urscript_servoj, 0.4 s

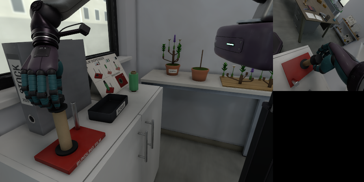R joints 16 69 38 69 -1 61 -108, 573 148 183, 0 -1 -100, -40 92 0, 46, tips 13 17 124, 22 77 126, 4 77 125, -13 74 122, -28 76 109. Torso joints 847. Base. Camera 293 467 344, 19 -91 -36, -98 -19 -1
servoj([0.2719, 1.2054, 0.6648, 1.2042, -0.0161, 1.0632, -1.8920])
rq_move(134)
set_thumb([0.013, 0.017, 0.124])
set_index([0.022, 0.077, 0.126])
set_middle([0.004, 0.077, 0.125])
set_ring([-0.013, 0.074, 0.122])
set_little([-0.028, 0.076, 0.109])
set_torso([0.847])
set_base([0.000, 0.000, 0.0000])

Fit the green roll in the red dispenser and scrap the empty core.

servoj([0.3455, 1.0063, 0.6026, 1.6488, 0.2779, 0.2818, -1.3910])
rq_move(128)
set_thumb([0.015, 0.015, 0.124])
set_index([0.021, 0.078, 0.126])
set_middle([0.004, 0.078, 0.125])
set_ring([-0.013, 0.078, 0.122])
set_little([-0.028, 0.080, 0.109])
set_base([0.000, 0.000, 0.0002])
